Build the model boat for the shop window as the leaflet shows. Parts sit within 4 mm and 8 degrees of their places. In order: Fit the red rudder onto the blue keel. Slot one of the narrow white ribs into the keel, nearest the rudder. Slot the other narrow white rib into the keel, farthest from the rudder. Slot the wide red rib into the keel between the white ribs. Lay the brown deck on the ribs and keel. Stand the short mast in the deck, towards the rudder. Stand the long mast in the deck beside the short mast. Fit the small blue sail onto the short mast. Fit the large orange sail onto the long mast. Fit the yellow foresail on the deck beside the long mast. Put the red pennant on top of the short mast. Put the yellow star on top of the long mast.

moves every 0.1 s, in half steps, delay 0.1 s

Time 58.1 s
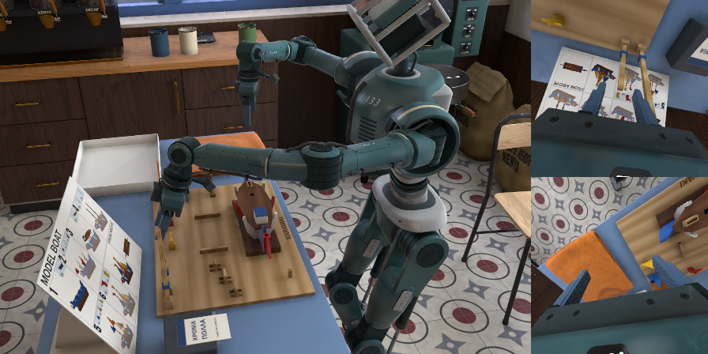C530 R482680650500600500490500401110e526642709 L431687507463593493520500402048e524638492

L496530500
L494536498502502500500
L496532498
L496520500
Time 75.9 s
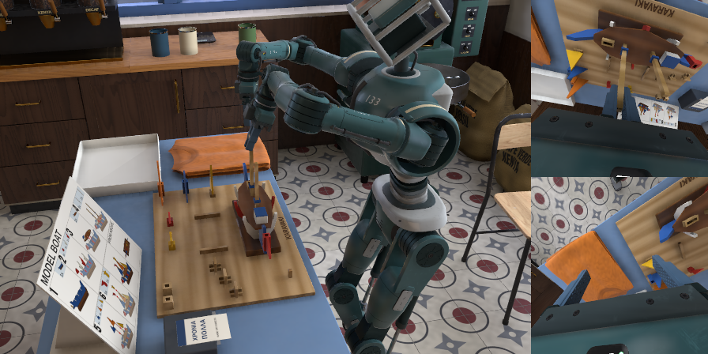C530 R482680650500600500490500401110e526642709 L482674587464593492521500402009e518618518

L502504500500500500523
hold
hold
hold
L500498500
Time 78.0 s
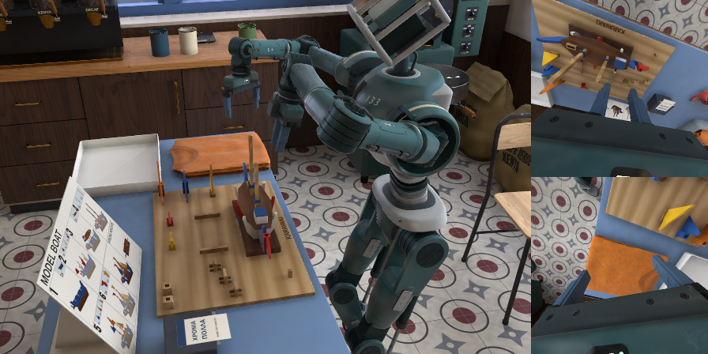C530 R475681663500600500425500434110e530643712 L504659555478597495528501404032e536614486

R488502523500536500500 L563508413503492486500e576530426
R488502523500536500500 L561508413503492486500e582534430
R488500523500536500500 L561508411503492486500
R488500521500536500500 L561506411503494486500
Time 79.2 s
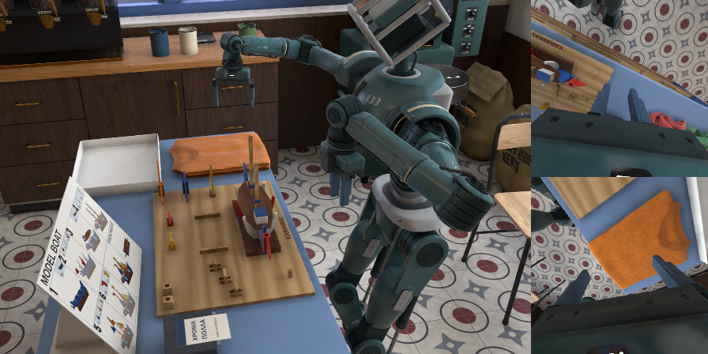C530 R467681678500600500401500512110e531643713 L538668507500600501541500409032e587638456

R498500506500510500500
hold
hold
hold
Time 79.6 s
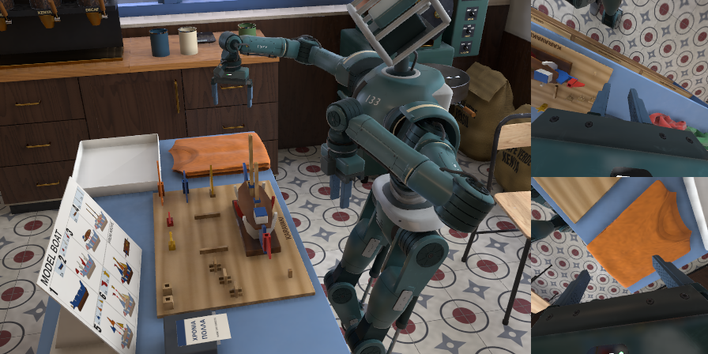C530 R466681680500600500402500521110e531643713 L538669507500600500541500409032e587638456

B500500504
B500500515
B500501531
B501501546
B501501558
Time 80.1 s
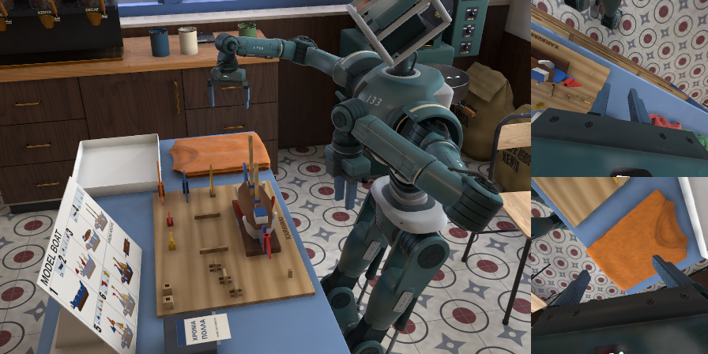C530 R462681674500600500401500516110e526643710 L542669505500600500545500411032e594638456

B501501564
B501502567
B501502565
B501501559
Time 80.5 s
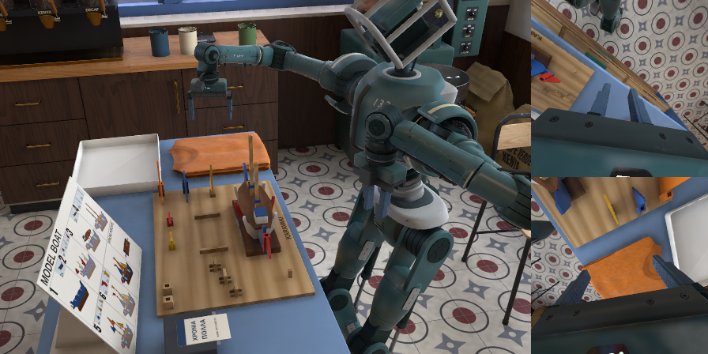C530 R449681647500600500400500497110e504643694 L559669496500600500562500421032e619638458

B501501549
B500501535
B500500520
hold
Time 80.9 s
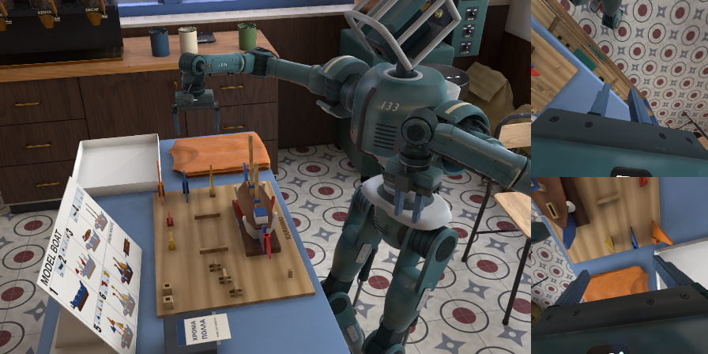C530 R442681623500600500402500482110e489643679 L574669491500600500573500432032e640638463

hold
hold
L500500500
hold
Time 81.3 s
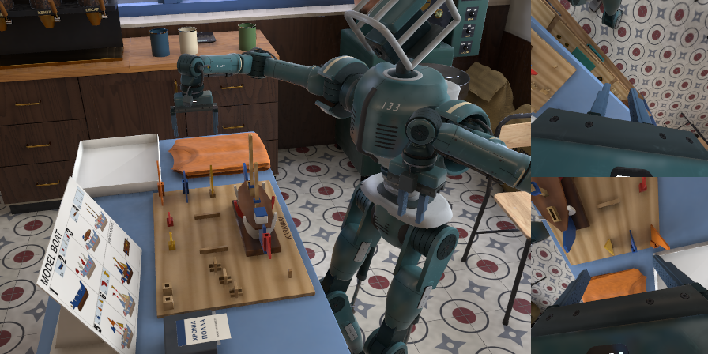C530 R441681622500600500402500481110e488643678 L575669491500600500574500432032e641638464

hold
hold
R498490500500500500460
R496486500500500500460
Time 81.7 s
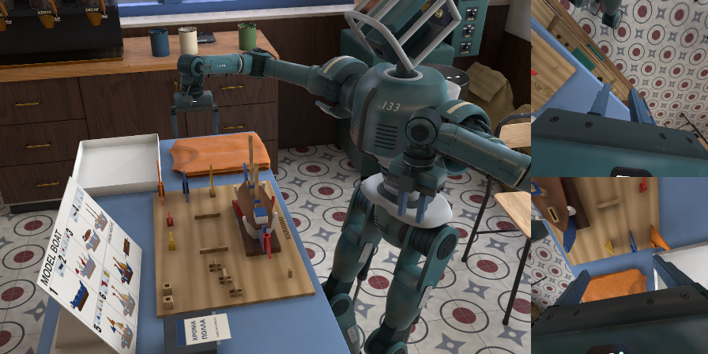C530 R441681622500600500402500481110e488643678 L575669491500600500574500432032e641638463

R486512503500500500460
R475544506500500500460
R467570505500500500460
R465580505500500500460
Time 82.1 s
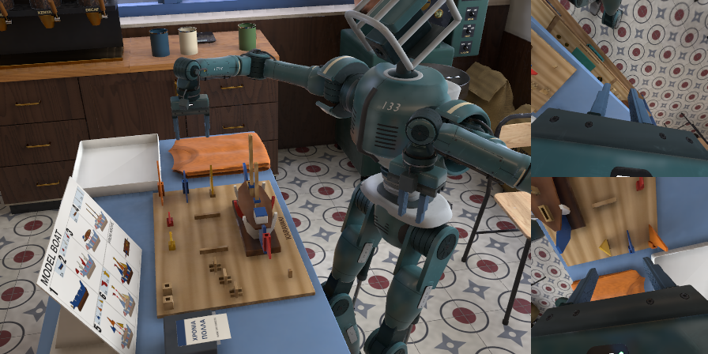C530 R437686622500600500402500481075e488644677 L575669491500600500574500432032e641638463

R465584505500498500461
R467582505
R476576504
R484566505
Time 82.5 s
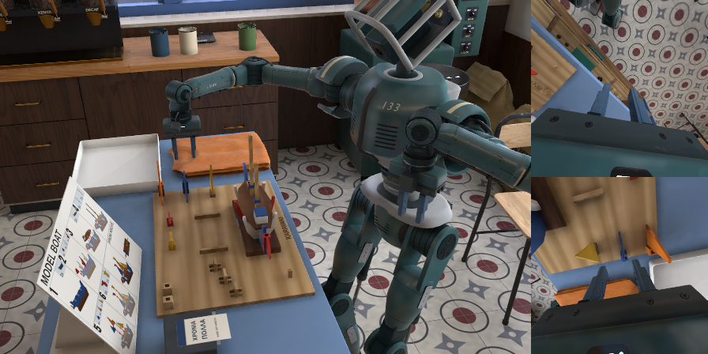C530 R430705623501600500402501480039e486648674 L575669491500600500574500432032e641638463

R492546501
R498526500
R500512500
hold
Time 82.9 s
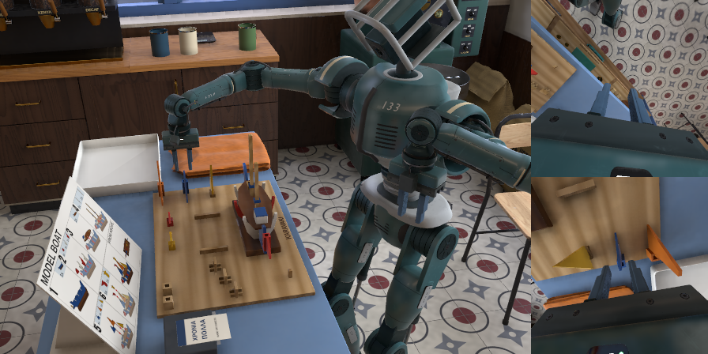C530 R429714624501600500402501480032e485651673 L575669491500600500574500432032e641638463

hold
hold
R500508500
R500518500
R500530500502502500500
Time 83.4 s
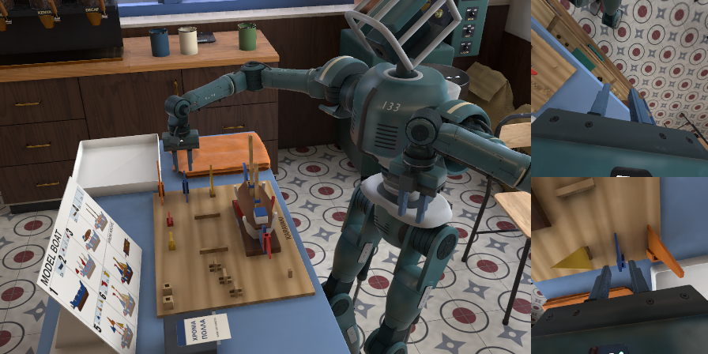C530 R429715624501600500402500480032e485652673 L575669491500600500574500432032e641638463

R502538500
R500540500
R500538502
R500530500
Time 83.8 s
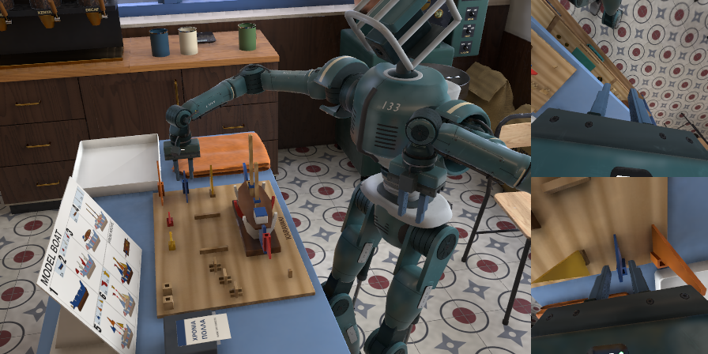C530 R429722624501600501402501481032e485654672 L575669491500600500574500432032e641638463

R500522500
R500510500
hold
hold
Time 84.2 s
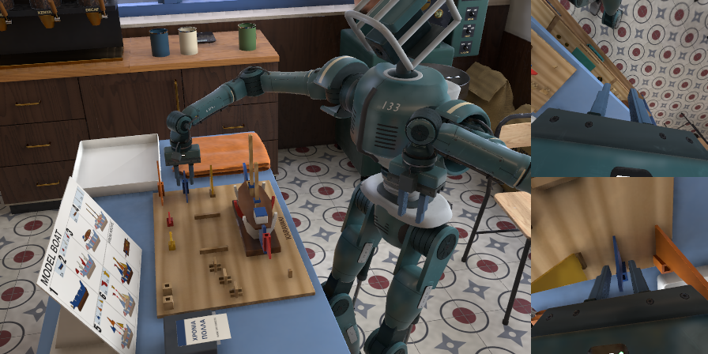C530 R429727624501600501402501481032e485656671 L575669491500600500574500432032e641638463

R500500500500500500468
hold
hold
hold
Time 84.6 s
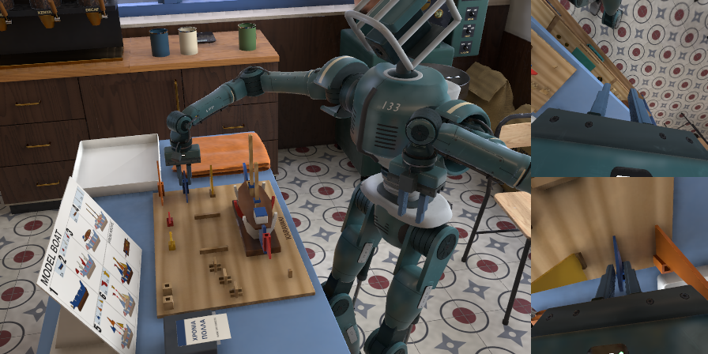C530 R429727624501600501402501481012e485656671 L575669491500600500574500432032e641638463

hold
hold
R500498500
R500490500
R500478500
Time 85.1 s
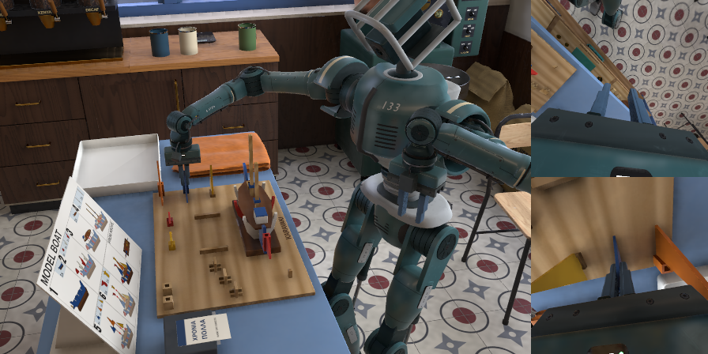C530 R429727624501600501402501480004e485656671 L575669491500600500574500432032e641638463

R500470500
R502464498
R509454491e500480504
R518444481
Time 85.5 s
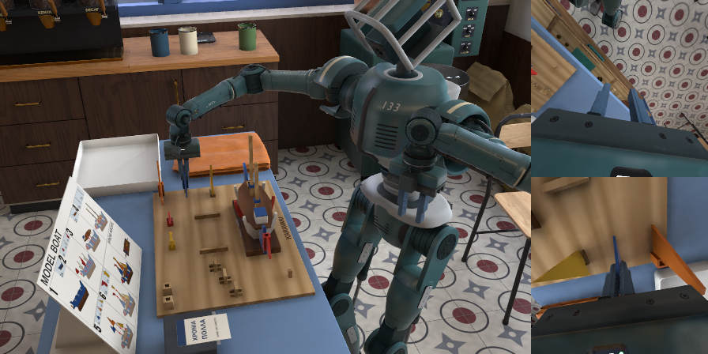C530 R429721624500600501402500480004e485654672 L575669491500600500574500432032e641638463

R537440463500500498500
R552442448
R559444441
R561444439
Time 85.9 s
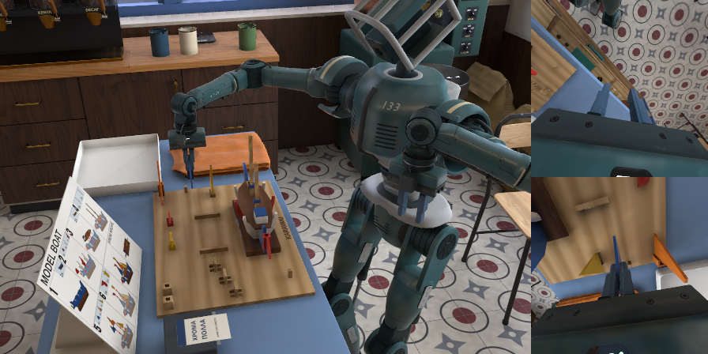C530 R437708616501600501402501481004e485650673 L575669491500600500574500432032e641638463

R561444439
R559444439500498498500
R559444439
R559444439
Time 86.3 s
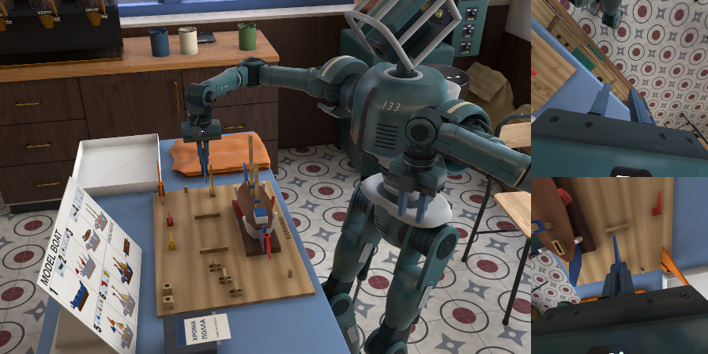C530 R450696603501600501402501480004e483647669 L575669491500600500574500432032e641638463

R561442439e481476460 Le502500500
R559442439e482472456
R559444441
R559444439
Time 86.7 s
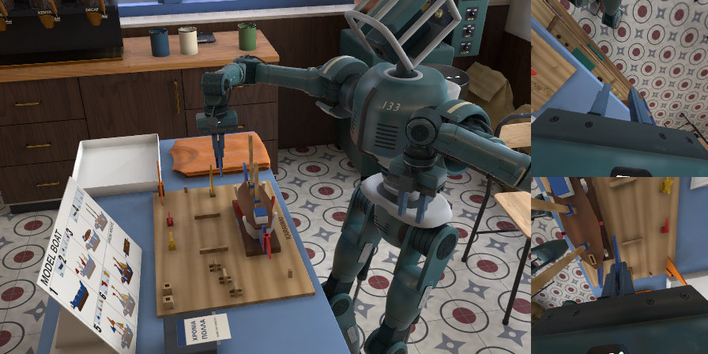C530 R462684591501600501402501480004e479643661 L575669491500600500574500432032e641638464

R559444439e487458443
R561444439e493440441
R561442439e499434442
R559446441e503438438
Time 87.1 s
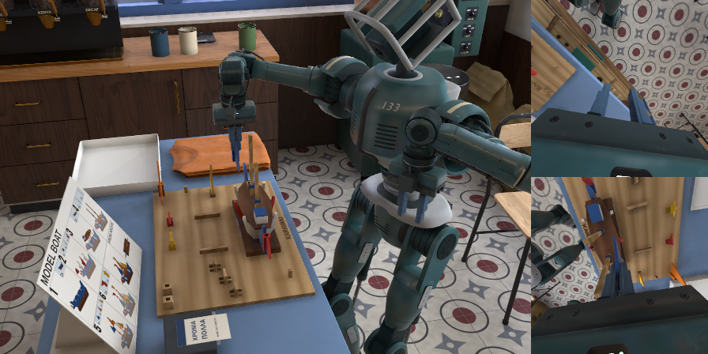C530 R477670575501600501402501480004e476633648 L575669491500600500574500432032e641638463

R555458444e507446442
R548474452e508460450
R531498470
R511516487
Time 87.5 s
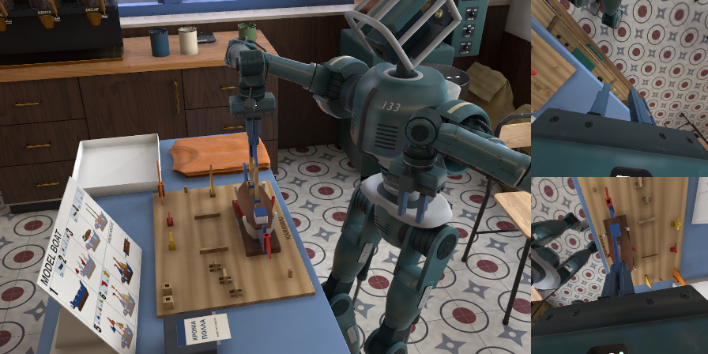C530 R488661564501600501402501480004e477622635 L575669491500600500574500432032e641638463

R500516498
hold
R500502500
hold
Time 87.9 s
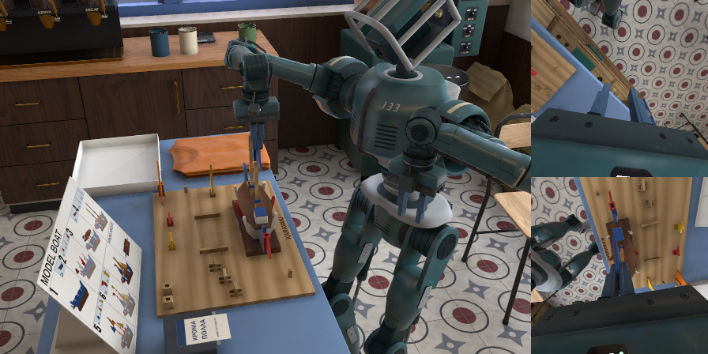C530 R490663562501600501402501480004e477622634 L575669491500600500574500432032e641638463

hold
R498504502500498502500
R498508504
R498508504
R498506502
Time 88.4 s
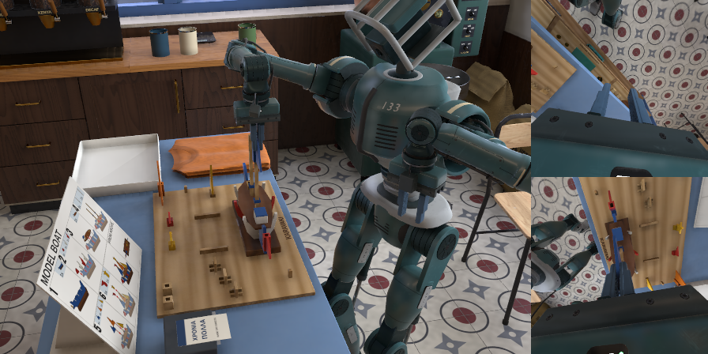C530 R490664562500600501402500479004e477623635 L575669491500600500574500432032e641638463

R500504500
R500504500
R500504500
R500504500
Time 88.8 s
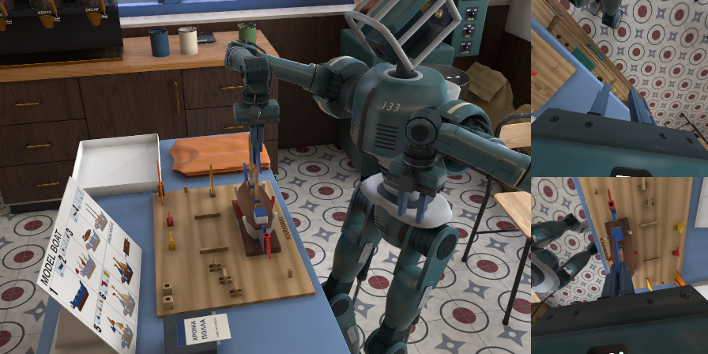C530 R490665562500600501402500479004e476623635 L575669491500600500574500432032e641638463

R500504500
R500506500
R500508500
R500508500
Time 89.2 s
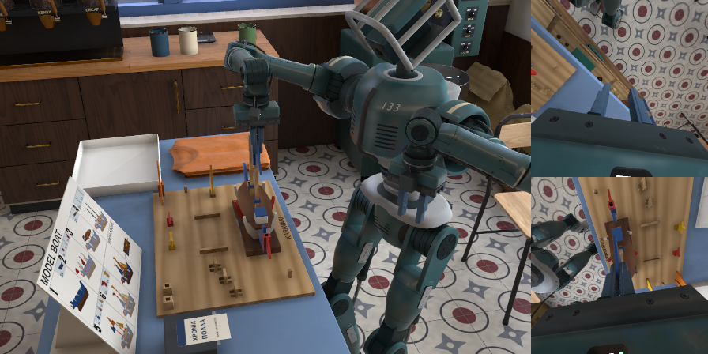C530 R490666562500600501402500479004e476624635 L575669491500600500574500432032e641638464

R500510500
R500510500
hold
hold
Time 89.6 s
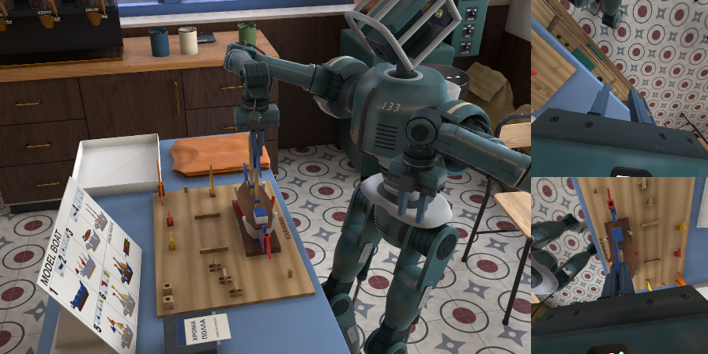C530 R490668562500600501402500479004e476625635 L575669491500600500574500432032e641638464

hold
R500510498
R500524498
R500538500
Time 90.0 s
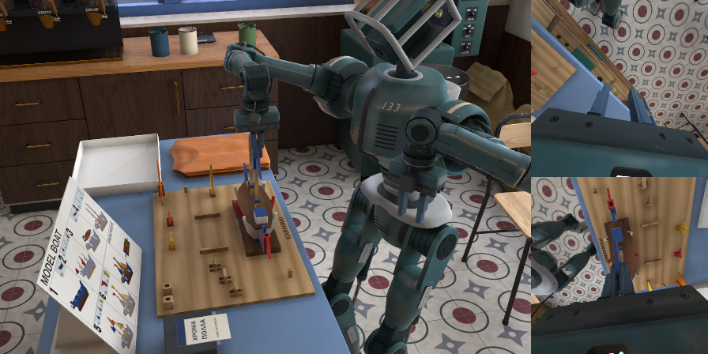C530 R490670562500600501402500479004e476625635 L575669491500600500574500432032e641638463

R498546500
R498552500
R498556500
R500558500
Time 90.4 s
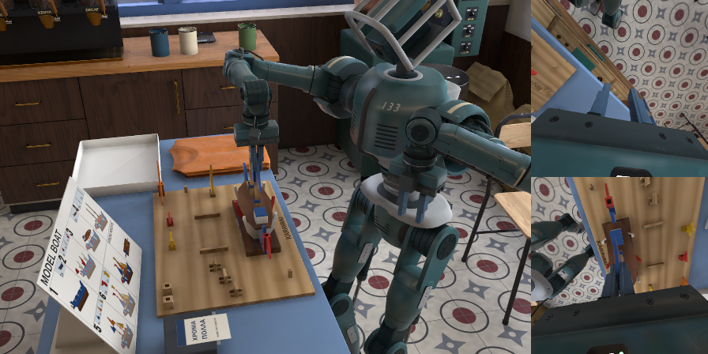C530 R490681562500600501402500479004e475630635 L575669491500600500574500432032e641638463

R500556500
R500546500
R500536500
R500526500
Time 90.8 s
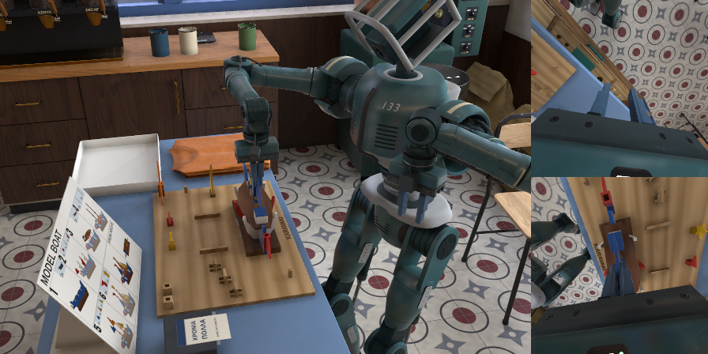C530 R490691562500600500402501479004e474636635 L575669491500600500574500432032e641638464

R500516500
hold
hold
R500502500500500502528
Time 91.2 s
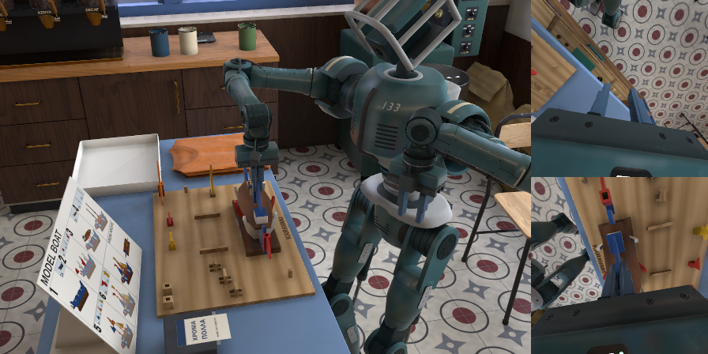C530 R490695562500600500402500479004e474638635 L575669491500600500574500432032e641638464

hold
R500500500500500500500
hold
hold
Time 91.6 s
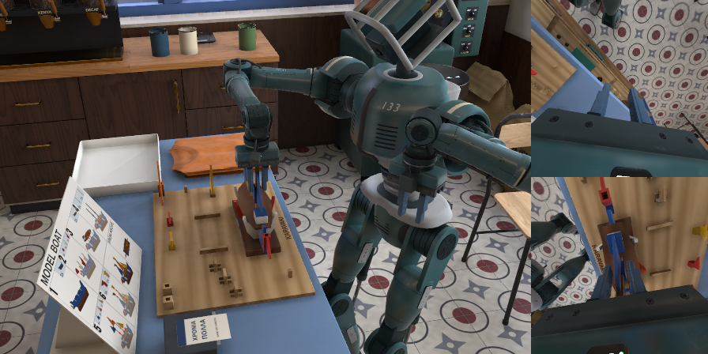C530 R490695562500600500402500479031e474638635 L575669491500600500574500432032e641638463

hold
R500498500
R500488500e502484498
R500470500e502480502
R500444500e504472500
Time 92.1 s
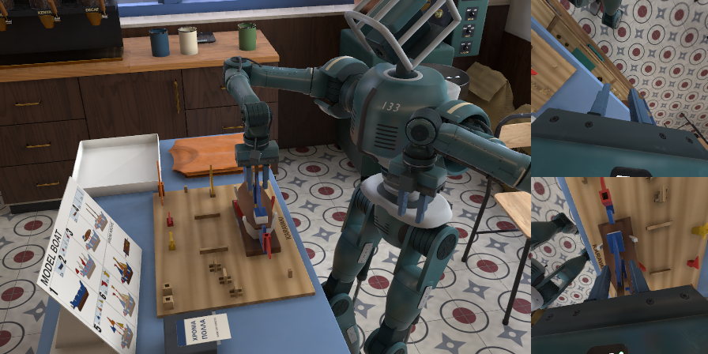C530 R490693562500600500402500479032e474636635 L575669491500600500574500432032e641638463

R500422502
R498406504
R489404509
R462432529
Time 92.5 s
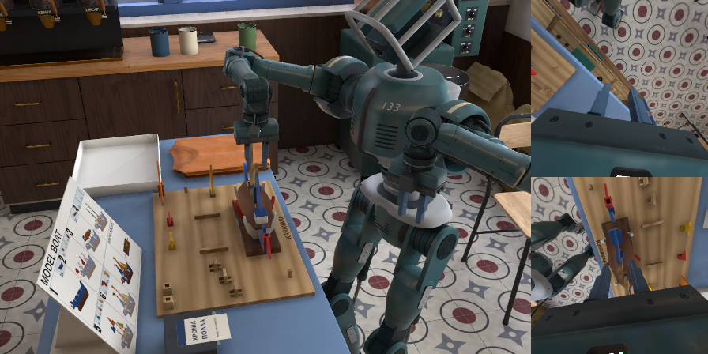C530 R490678562500600500402500479032e475629636 L575669491500600500574500432032e641638464

R434466549
R419502558
R417526559
R417534559500502500500
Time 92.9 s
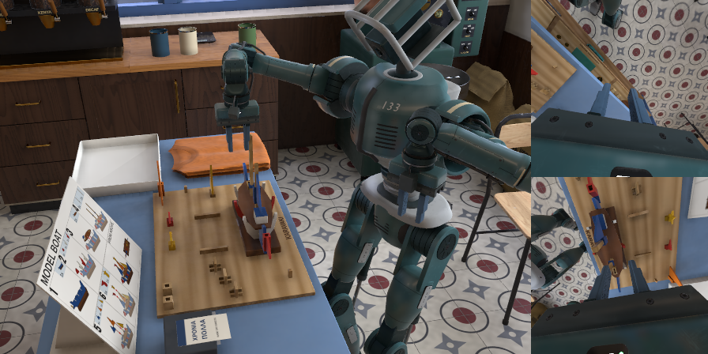C530 R475670573500600500402500479032e476628645 L575669491500600500574500432032e641638464

R417534559
R419534560e510518545
R419534560e511514539
R417534559e510514531
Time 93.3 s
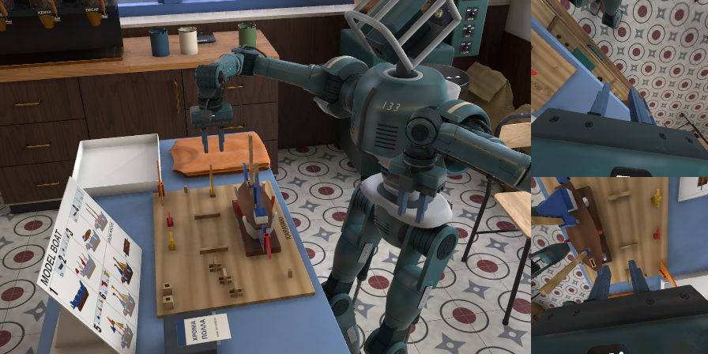C530 R456678586500600500402500480032e478634656 L575669491500600500574500432032e641638464

R417534559
R417534557
R419534558
R419534560498500502500
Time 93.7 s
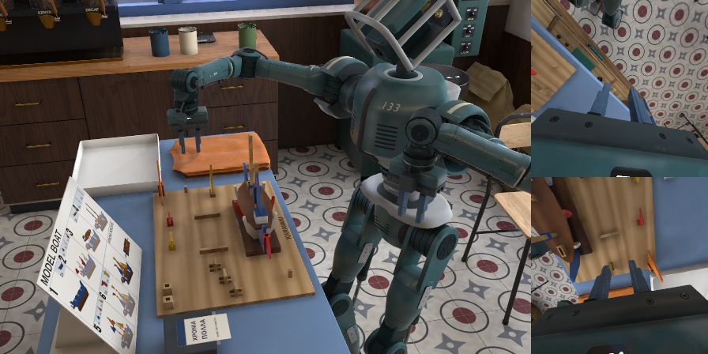C530 R438685599501600501402501480032e479637661 L575669491500600500574500432032e641638464

R417532559
R417532559
R421534556
R430540548
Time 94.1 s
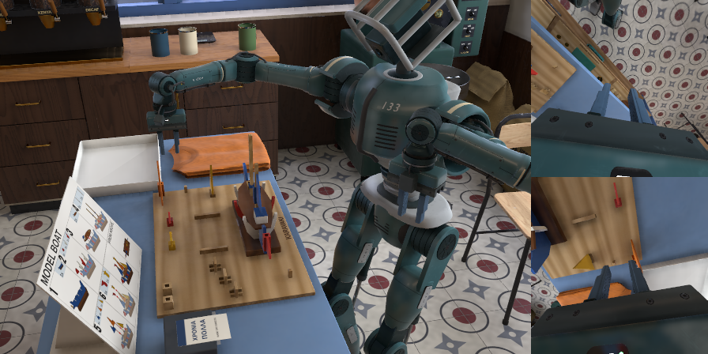C530 R420693613501600500402501480032e479640660 L575669491500600500574500432032e641638464

R441546539502502502500
R464540523
R487530507
R498516500
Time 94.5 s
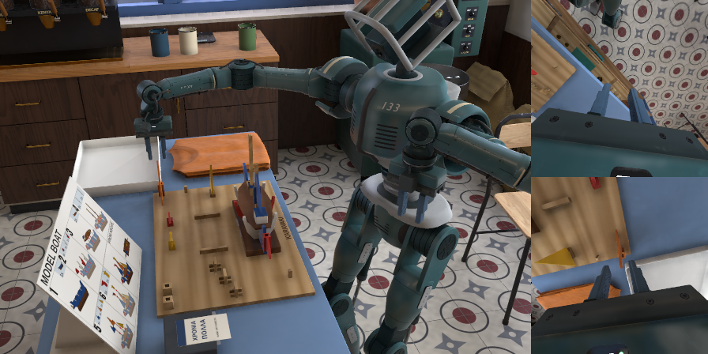C530 R410702620501600500402501481032e476644654 L575669491500600500574500432032e641638464

R500506498
hold
hold
R500510498
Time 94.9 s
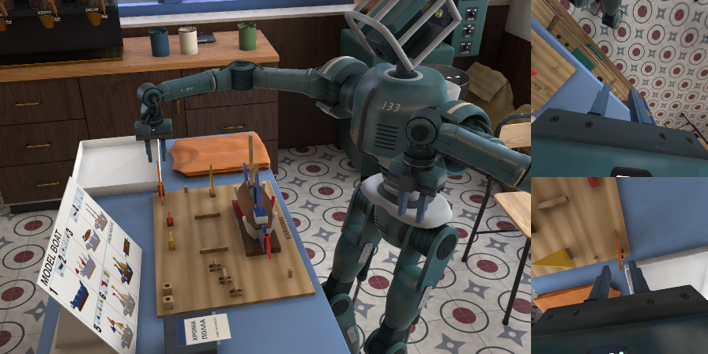C530 R409704620500600500402500481032e476645654 L575669491500600500574500432032e641638463

R500520498
R500534496498498498500
R500544496
R498544498
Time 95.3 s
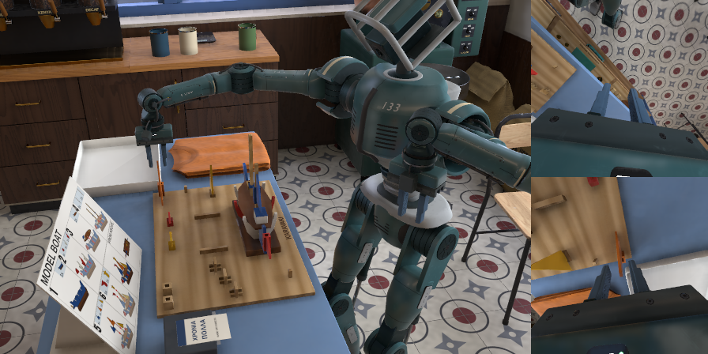C530 R410709620501600500402501480032e476647654 L575669491500600500574500432032e641638463

R498540498
R500534500
R500524500
R500512500
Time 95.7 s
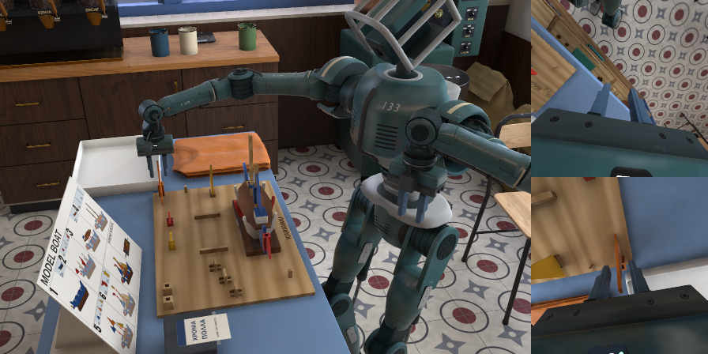C530 R410717620501600500402501480032e476651652 L575669491500600500574500432032e641638463

hold
hold
R500500500500500500468
hold
hold
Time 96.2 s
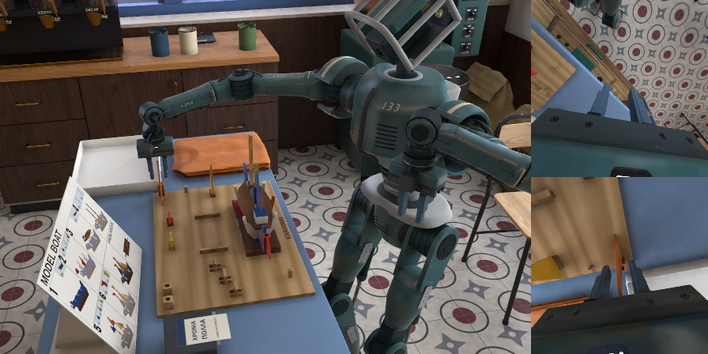C530 R410719620501600499402501480029e476651652 L575669491500600500574500432032e641638463

hold
hold
hold
R500498500
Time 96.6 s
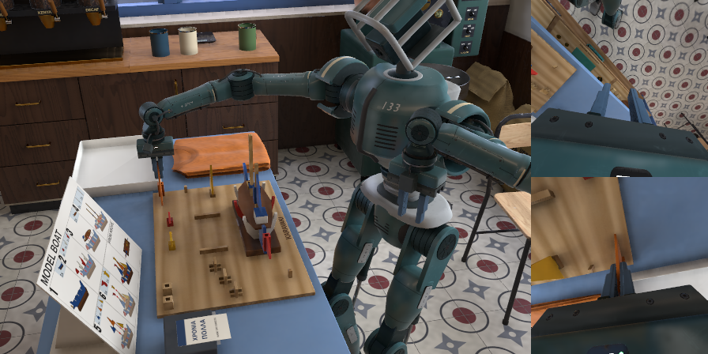C530 R410719620501600500402501480005e476651652 L575669491500600500574500432032e641638463

R502490500
R500478500
R500468500
R502462498
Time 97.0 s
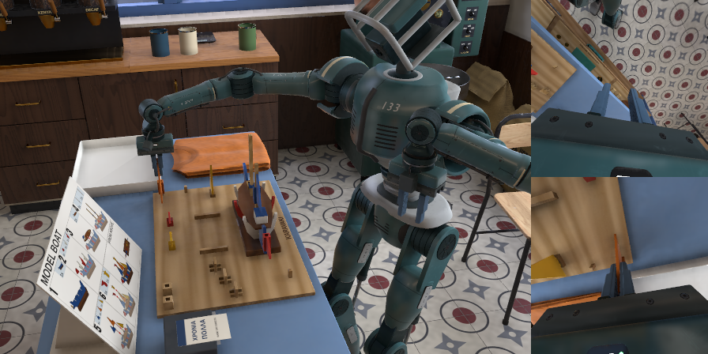C530 R410715619501600499402501480005e476650652 L575669491500600500574500432032e641638463

R513450493e503470516
R527438486
R550434476
R567434467
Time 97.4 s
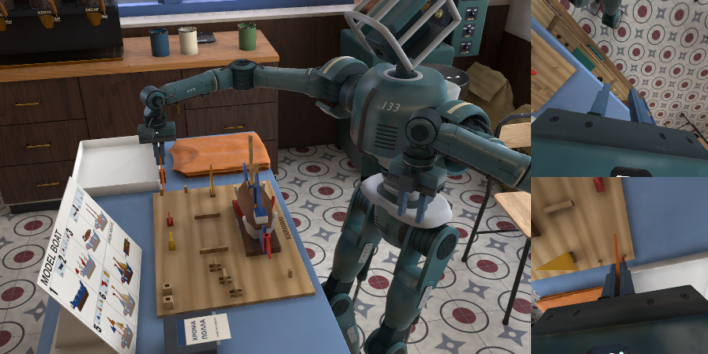C530 R414703617501600500402501480005e477645656 L575669491500600500574500432032e641638463

R573434464500500498500
R575434462
R575432462
R573432462
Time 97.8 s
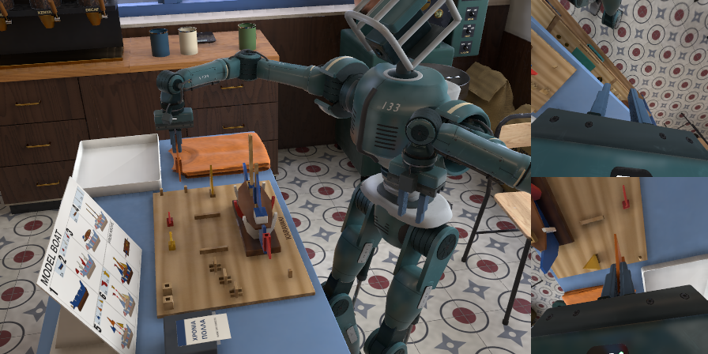C530 R430688609500600500402500480005e480640664 L575669491500600500574500432032e641638463

R575434462
R575434462
R573432462
R573432462
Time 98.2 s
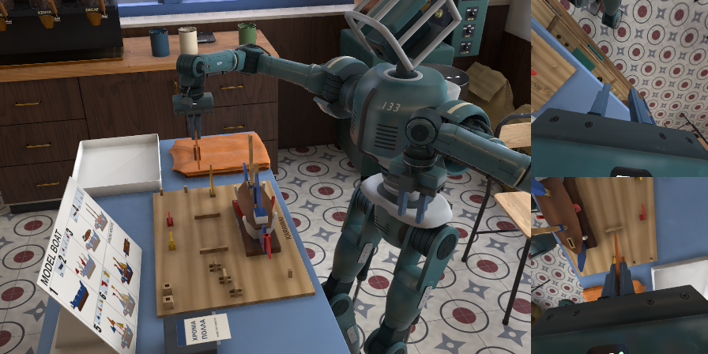C530 R446673601500600500402500480005e482635666 L575669491500600500574500432032e641638463

R575434462
R575434462e498466480
R573432462e502452478
R573432464e508436475
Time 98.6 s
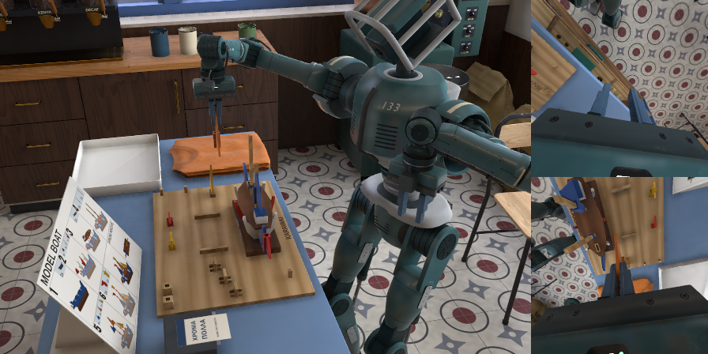C530 R462658593500600499402500480005e481629662 L575669491500600500574500432032e641638463

R573432464500500498500e514432475
R573434464e516432473
R571446466e514444471
R563462469e510460473
